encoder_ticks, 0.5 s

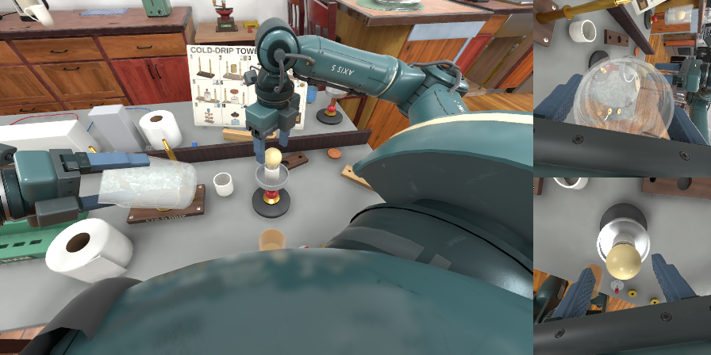R joints 71 67 -58 126 -88 105 49, 356 -271 229, 0 1 -100, 16 -99 -1, 70. L joints 47 36 -40 122 -94 67 53, 400 1 280, 11 -85 -51, -28 -52 81, 92. Torso joints 497. Base. Head -38 50. Camera 90 -47 541, 51 -39 -77, -61 -79 0
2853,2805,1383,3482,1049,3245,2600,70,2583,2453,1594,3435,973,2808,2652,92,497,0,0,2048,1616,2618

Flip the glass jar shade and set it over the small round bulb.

2856,2830,1478,3418,1225,3147,2585,110,2480,2456,1707,3411,1086,2683,2644,82,497,0,0,2048,1617,2617
